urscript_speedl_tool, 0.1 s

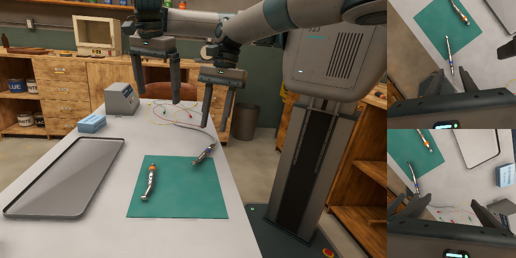R -96 170 651, 9 98 15, -83 -1 55, 128. L 75 237 595, -10 97 -22, -90 0 44, 48. Camera 319, 3 39 92, 100 -7 0

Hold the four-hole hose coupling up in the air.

speedl(in_tool([0.000, 0.000, 0.000, 0.00, 0.00, 0.00]), a=5) # right
rq_move(0) # right
speedl(in_tool([-0.008, 0.000, 0.008, 0.00, 0.00, 0.00]), a=5) # left
rq_move(159) # left
